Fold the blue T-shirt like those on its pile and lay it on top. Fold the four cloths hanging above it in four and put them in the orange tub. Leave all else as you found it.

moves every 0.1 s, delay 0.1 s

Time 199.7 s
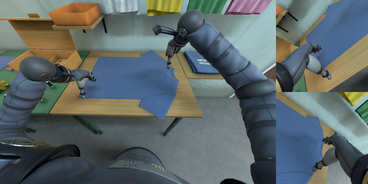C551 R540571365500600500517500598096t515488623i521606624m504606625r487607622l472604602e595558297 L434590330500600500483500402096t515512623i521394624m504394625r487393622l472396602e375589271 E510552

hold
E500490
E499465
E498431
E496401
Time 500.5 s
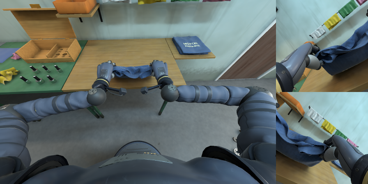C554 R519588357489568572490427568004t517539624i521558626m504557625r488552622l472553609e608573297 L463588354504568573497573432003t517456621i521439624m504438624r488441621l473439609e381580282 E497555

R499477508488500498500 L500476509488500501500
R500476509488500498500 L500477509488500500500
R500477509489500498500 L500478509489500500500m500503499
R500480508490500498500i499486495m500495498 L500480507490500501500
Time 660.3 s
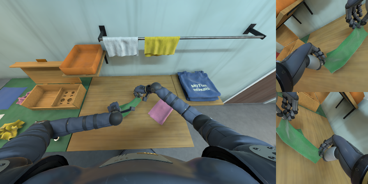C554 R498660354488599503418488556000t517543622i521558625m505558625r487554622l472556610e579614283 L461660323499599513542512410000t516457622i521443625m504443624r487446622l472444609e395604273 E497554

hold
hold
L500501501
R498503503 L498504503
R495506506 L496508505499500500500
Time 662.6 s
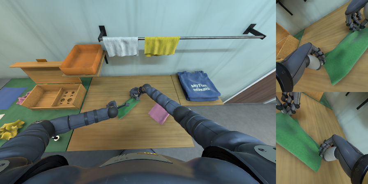C554 R489682366495600499416497555000t517543622i521558625m505558625r487554622l472556610e556611294 L452677334502600505543503410000t516457622i521443625m504443624r487446622l472444609e394604274 E497554

R497500501t498494501i499500500m499502500r500506500l500506500
R496500502t498487502i500505500m499506500r500509500l500508500
R496500503m500505500r500508500l500507500
R497500503t499486502i500509501m500507501r500509500l500508500
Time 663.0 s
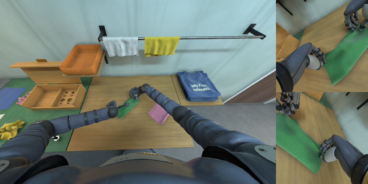C554 R487683366495600499416497555010t515536623i521560625m504562625r487560622l472562610e554611294 L452677334502600505543503410000t516457622i521443625m504443624r487446622l472444609e394604274 E497554

R498500502i500504500m500503500r500505500
R497500502t500487500i500507500m500507500r500508500l501508500
R497500502t500491500i500502500m500503500r500503500l501504500
R497500502t500487499i500508500m500507500r500507500l500508500
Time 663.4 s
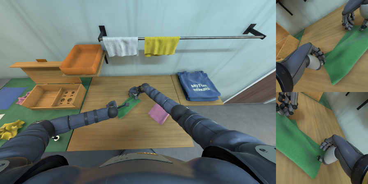C554 R486682367495600499416497555030t515523624i521568625m504568625r487569622l472571610e552610295 L452677334502600505543503410000t516457622i521443625m504443624r487446622l472444609e394604274 E497554

R497500502t500490500m500505500
R498500501
Rt499496500i500501500
Rt499499500
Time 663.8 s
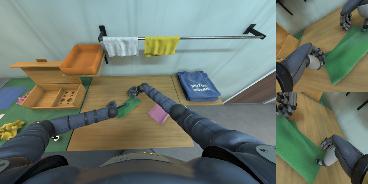C554 R485682368495600499416497555046t515513624i521574625m504574625r487575622l472577610e551609296 L452677334502600505543503410000t516457622i521443625m504443624r487446622l472444609e394604274 E497554

Rt499501500
Rt499502500
Rt499503500
Rt499504500
R499496500t499504500
R499491501t500504500i500499500m500499500r500499500l500499500
R499485501t501503500i500498500r500494500l500494500
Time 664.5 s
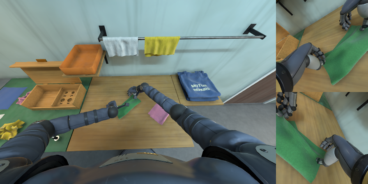C554 R485681368495600499416497555041t514518624i521574625m504574625r487575622l472577610e551609296 L452677334502600505543503410000t516457622i521443625m504443624r487446622l472444609e394603274 E497554

R500481501t501507500i500495500m500498500l500493500
R503479501t501500500i500499500m500501500r500497500l501497500
R507480501t500505500i500498500m500498500
R509483500t500502500m500497500r500501500
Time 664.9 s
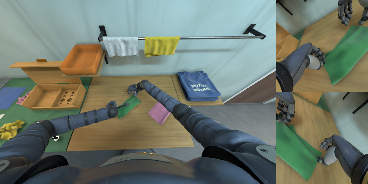C554 R486672369495600499416497555036t515521624i521571625m504573625r487570622l473572610e556609296 L452677334502600505543503410000t516457622i521443625m504443624r487446622l472444609e394604274 E497554

R509487499499500500500t500504500i500497500m500499500
R507490500t500501500i500499500m500498500
R505493500t500504500i500498500m500499500
R503497500t499500500i500501500m500498500
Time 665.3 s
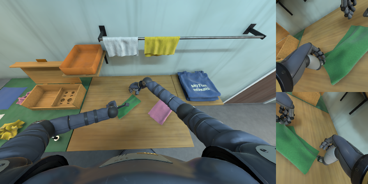C554 R489668368495600498416497555030t515525624i521569625m504570625r487570622l473572610e560608296 L452677334502600505543503410000t516457622i521443625m504443624r487446622l472444609e394603274 E497554

Rt500499500
Ri500501500
hold
R499500500
R497502501
